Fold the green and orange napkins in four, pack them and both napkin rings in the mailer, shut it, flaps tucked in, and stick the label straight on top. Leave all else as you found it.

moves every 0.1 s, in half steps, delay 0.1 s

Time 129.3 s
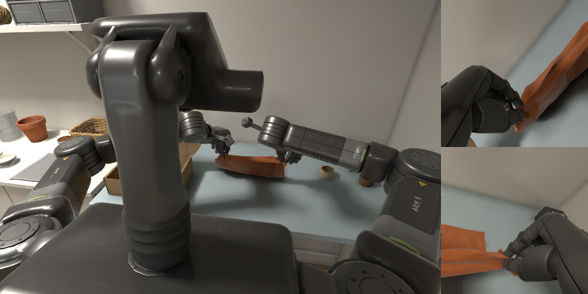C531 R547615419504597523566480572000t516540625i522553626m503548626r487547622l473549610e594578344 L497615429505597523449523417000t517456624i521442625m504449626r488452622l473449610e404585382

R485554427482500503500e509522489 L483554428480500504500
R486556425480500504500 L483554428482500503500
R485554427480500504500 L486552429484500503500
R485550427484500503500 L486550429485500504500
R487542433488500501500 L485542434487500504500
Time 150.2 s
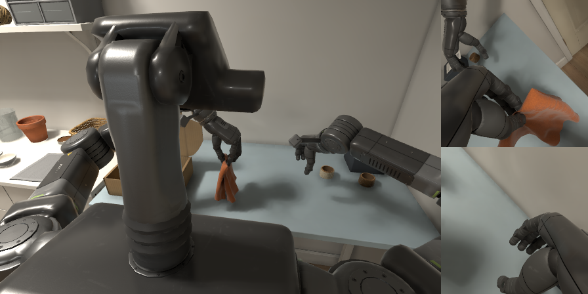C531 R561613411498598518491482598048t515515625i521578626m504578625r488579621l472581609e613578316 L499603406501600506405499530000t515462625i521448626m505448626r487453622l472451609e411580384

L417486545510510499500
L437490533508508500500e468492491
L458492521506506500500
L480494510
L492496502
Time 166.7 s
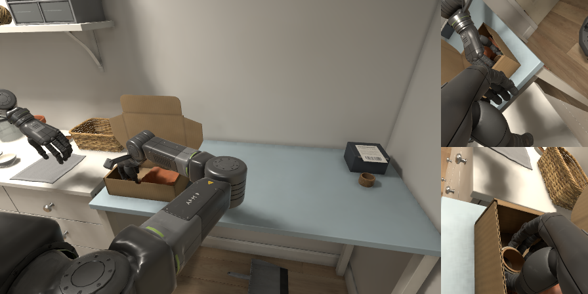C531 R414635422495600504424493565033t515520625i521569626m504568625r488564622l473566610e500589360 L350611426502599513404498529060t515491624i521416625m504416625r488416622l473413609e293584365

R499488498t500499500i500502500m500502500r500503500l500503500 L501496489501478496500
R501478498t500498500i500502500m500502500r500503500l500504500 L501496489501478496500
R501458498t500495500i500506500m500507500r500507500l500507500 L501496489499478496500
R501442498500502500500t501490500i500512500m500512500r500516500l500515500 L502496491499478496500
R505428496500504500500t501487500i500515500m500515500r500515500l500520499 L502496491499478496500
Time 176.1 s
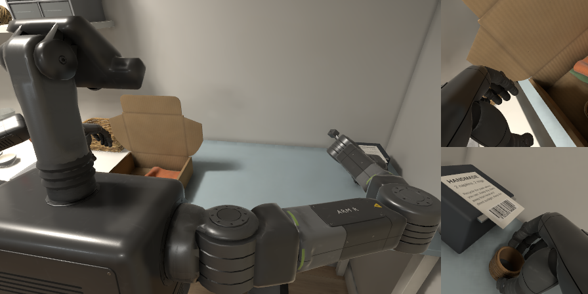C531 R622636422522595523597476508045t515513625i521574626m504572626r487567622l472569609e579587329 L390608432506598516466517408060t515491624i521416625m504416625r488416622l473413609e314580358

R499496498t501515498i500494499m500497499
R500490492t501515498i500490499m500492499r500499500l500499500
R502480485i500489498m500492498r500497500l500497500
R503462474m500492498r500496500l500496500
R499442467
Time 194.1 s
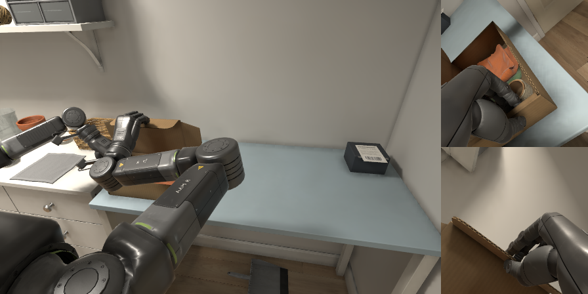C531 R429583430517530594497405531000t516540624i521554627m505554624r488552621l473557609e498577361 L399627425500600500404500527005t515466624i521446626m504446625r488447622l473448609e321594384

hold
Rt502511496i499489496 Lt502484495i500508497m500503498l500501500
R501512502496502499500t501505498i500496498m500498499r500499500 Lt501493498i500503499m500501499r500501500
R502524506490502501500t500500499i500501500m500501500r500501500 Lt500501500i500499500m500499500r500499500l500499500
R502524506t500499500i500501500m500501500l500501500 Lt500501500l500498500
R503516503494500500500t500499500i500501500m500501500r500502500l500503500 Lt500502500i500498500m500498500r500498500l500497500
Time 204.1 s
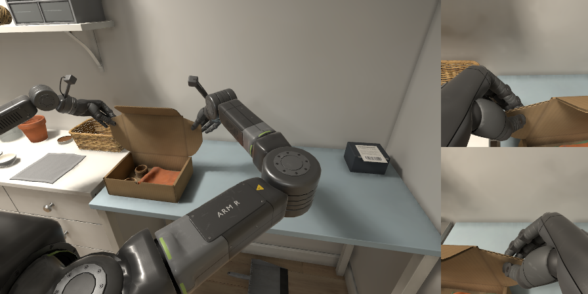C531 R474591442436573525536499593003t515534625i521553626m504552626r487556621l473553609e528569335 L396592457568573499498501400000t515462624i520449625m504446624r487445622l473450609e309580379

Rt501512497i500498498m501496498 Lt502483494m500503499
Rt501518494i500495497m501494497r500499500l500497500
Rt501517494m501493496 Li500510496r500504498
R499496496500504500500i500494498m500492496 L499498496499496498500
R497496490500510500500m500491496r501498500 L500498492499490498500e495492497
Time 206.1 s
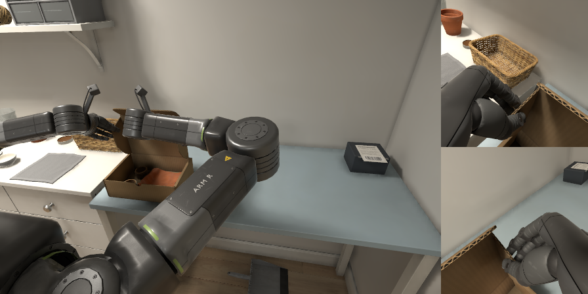C531 R461593428481566573595494530000t518539624i521557626m504551626r488553620l473549609e514561348 L403593439546566560577505436000t517461624i520445626m504448624r487448621l472450609e324577386

R481532464518496497500 L501532462516504497500
R481536466515494495500 L502536464516504497500t500487496m500501499e491522497
R482540468515494495500e504538505 L500540466518504497500e493524496
R483544470516496497500t496512496r500501500e502554508 L499544469518502497500e497528497
R486546473516496497500e504566505 L500546471516502497500e497538497
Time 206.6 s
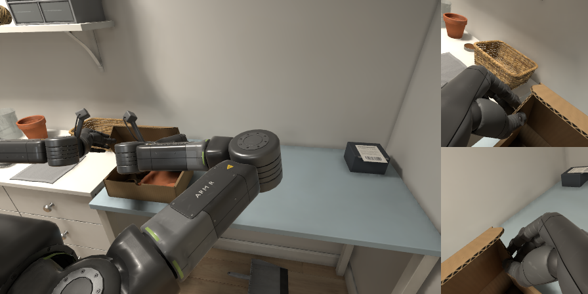C531 R459600419483552584595485528000t518539624i521558626m504551626r488554620l473549609e515570349 L401600431548552571577514438000t517461624i520445627m504449624r488449620l472450609e321583385

R489544476517496495500e502568501 L500544473516504497500t498487495e496552493
R493542475517496495500e502568499 L499542475518504499500e495562489
R493544477518496497500e503568495 L497544476518502499500e494566485
R494544479516496497500e502568493 L496544478518502497500e493566483
R495538485513498496500e500560492 L497538484516502497500e492558481
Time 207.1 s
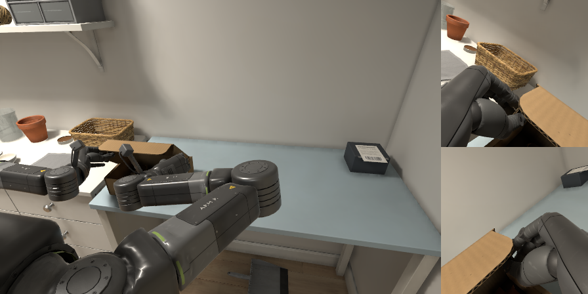C531 R458609414484539591594478526000t517539624i521557625m504551626r488555620l473549609e516584348 L400609425549539578577521440000t516461624i520445627m504449623r487449620l472450609e320594383

R497530489510498497500t497512495i499486495e500548492 L497532489510502499500e493544483
R496518493506498498500e500530494 L498520492506502500500e495528489
R497510497501498498500
R496504499t498513495i499489496m501495498
L501502498
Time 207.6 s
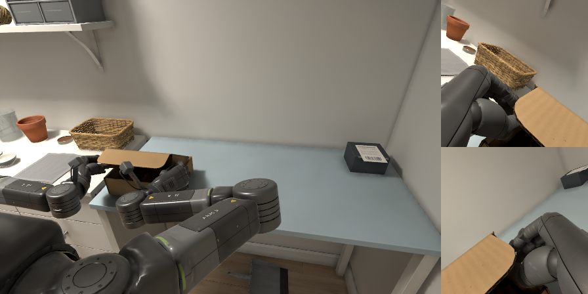C531 R459614412485532593594475524000t516538624i522555625m504550625r488555620l473549609e516594347 L399614424550532580577525442000t516462624i520445627m504449623r487449620l472450609e319604380

hold
R499498498500500500500i498488495 Lt497487495i500516494
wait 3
R499498498500500500500
hold
hold
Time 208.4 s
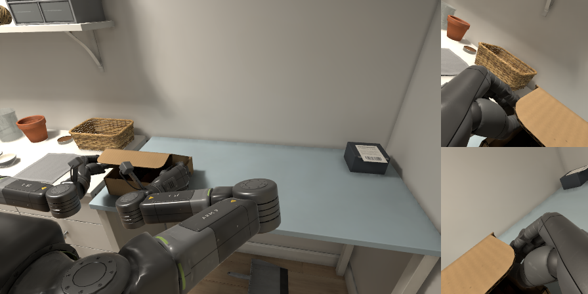C531 R459614412485532594594475523000t515537624i520554625m505550626r488555620l473549609e516594347 L399614424550532580577525442000t516462625i522446627m504449623r487449620l472450609e319604380

hold
Rt499512496i500491496m500497498
R498500499498498499500t500504499i500496499m500499500
R494502502498496499500t500499500i500501500m500501500e501510496
Rm500501500r500502500l500502500
Rt499498500i500501500m500502500r500503500l500503500
Rt499498500i500501500m500503500r500503500l500504500
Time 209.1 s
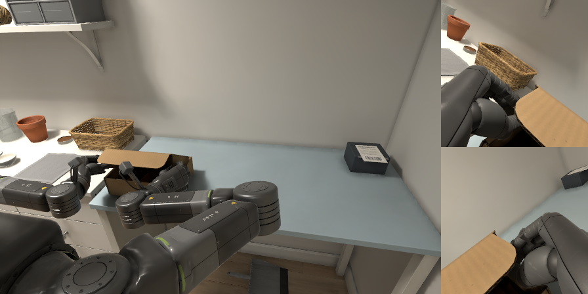C531 R458614412484532593594475525002t516536624i520556625m505551626r488555620l473549609e516595346 L399614423550532580577525442000t516462625i522446627m504449623r487449620l472450609e319604380

Rt499495500i500504500m500507500r500505500l500505500
Rt500490500i500512499m500514499r500511501l500513500
Rt500485500i500519499m500517500r500512501l499517500
Rt500483500i500522499m500518500r500514501l499518501
Rt500482500i500518500m500517500r500516501l499521500
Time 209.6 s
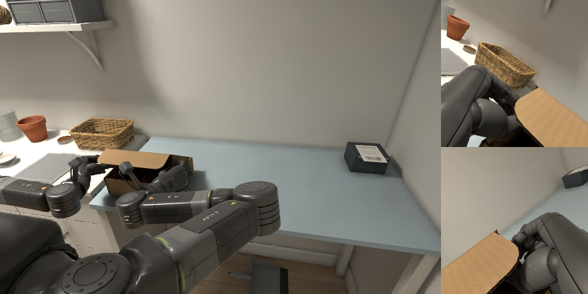C531 R458614412484533593593475525024t515526624i520568625m505564625r488567621l473563609e516595346 L399614423550532580577525442000t516463625i522446626m504449623r487449620l472450609e319604380

Rt500481500i500515501m500519500r499521500l500522499
Rt500481500i500515501m500520500r499521500l500520497
Rt500481500i500516501m500520500r500520499l501517495
Rt500484498i500514499m500517500r500516500l500512495
Rt500492499l500508496
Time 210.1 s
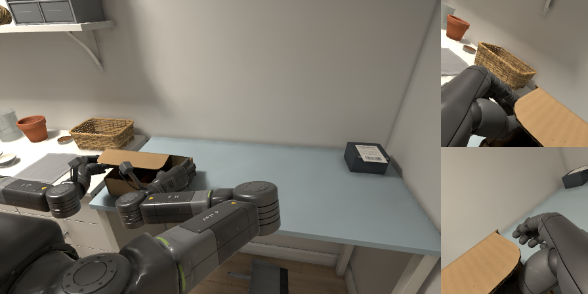C531 R458614412484533593593475525088t515495624i521600626m504597626r487598622l472597606e516595346 L399614423550532580577525442000t516463625i522446626m504449623r487449620l472450609e319604380

Rr500504500
Rl500502499
hold
hold
Re501512496
Re502520493
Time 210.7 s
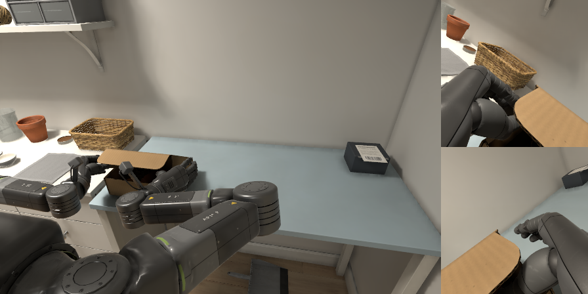C531 R458614412484533593593475525096t515490624i521603625m504604626r488605622l472603603e516596346 L399614423550532580577525442000t516463625i522446626m504449623r487449620l472450609e319604380

R499496496
R502496491e503516491
R503494482e506518486
R507490469498498501500e512520478
R512480463498496501500e522516470
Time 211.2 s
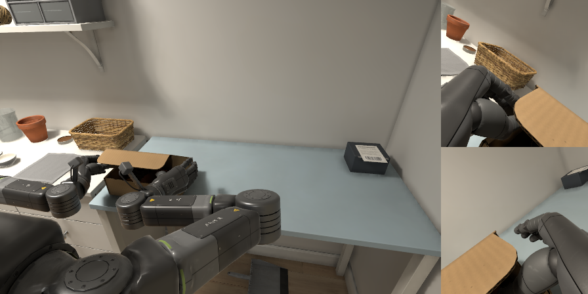C531 R458614410484533593593475525096t515490624i521603625m504604626r488605622l472603603e517600344 L399614423550532580577525442000t516463625i522446626m504449623r487449620l472450609e319604380

R531470472489488503500e549502441
R552460491478478504500e574472413
R568452511469464507500e591430385
R571448529463454509500e579408380
R551448545459452510500
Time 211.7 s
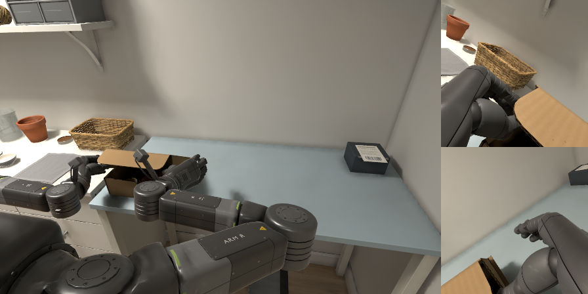C531 R469606407465548580587485547096t515490624i521603625m504604626r488605622l472603603e536590319 L399614423550532580577525442000t516463625i522446626m504449623r487449620l472450609e319604380

R524450560458452513500
R497456574458452513500
R479458583458450513500
R465468586460452512500
R456478584461452510500
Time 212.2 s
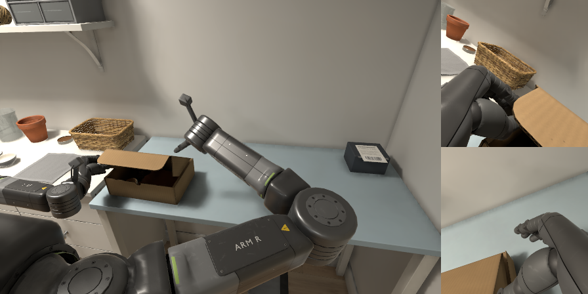C531 R471595423432565535558518579096t515490624i521603625m504604626r488605622l472603603e533578327 L400614423550533580577525441000t516463625i522447626m504449623r487449620l472450609e319604380

R444498579463456509500
R432516574467460508500
R427532570471466509500
R428540561475472507500
R435544547482478503500
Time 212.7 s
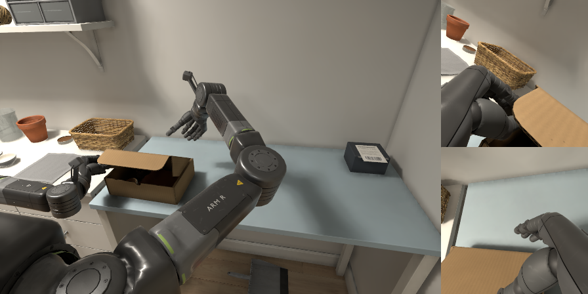C531 R455599442422562487524548584096t515490624i521603625m504604626r488605622l472603603e507577356 L399614423550533580577525441000t516463625i522447626m504449623r487449620l472450609e319604380

R442546530490488501500
R456542515496496501500
R473530506
R485516500e492504507
R493508498e498498501
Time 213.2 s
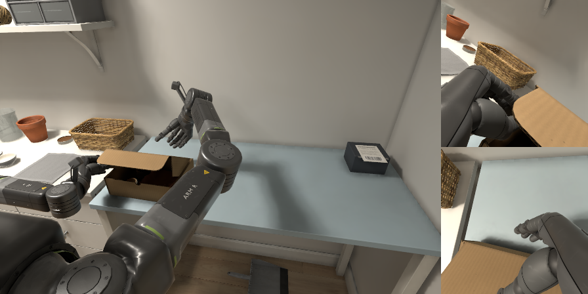C531 R442609447423559476516554582096t515490624i521603625m504604626r488605622l472603603e495580362 L399614423550533580577525441000t516463625i522447626m504449623r487449620l472450609e319604380

hold
hold
hold
R502500493
R504504484500502500500
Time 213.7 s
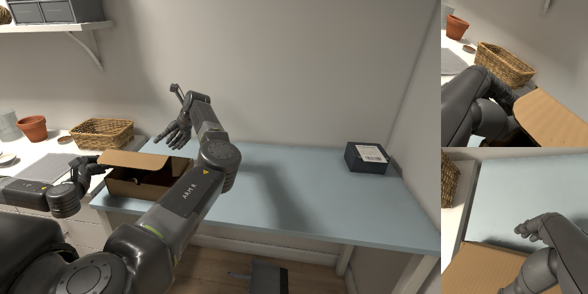C531 R442610447423559476516554582096t515490624i521603625m504604626r488605622l472603603e496580362 L399614423550533580577525441000t516463625i522447626m504449623r487449620l472450609e319604380

R505510475500504500500
R505514469502504499500
R503516470502504499500
R502520472
R499518482
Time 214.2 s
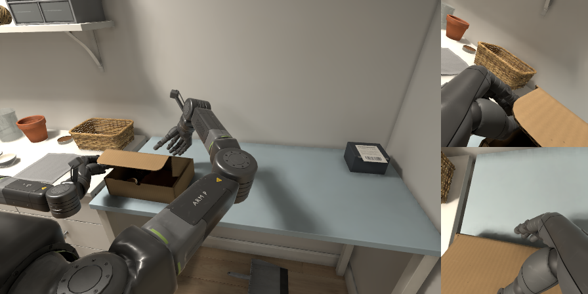C531 R443613441423560479519553582096t515490624i521603625m504604626r488605622l472603603e504583358 L399614423550533580577525441000t516463625i522447626m504449623r487449620l472450609e319604380

R498514488
hold
R499502496
hold
Rl499500500
Lt497488496i499511496
Rt498501500 Lt499496499i500504499
Lt500501500i500499500m500499500l500499500e497512497
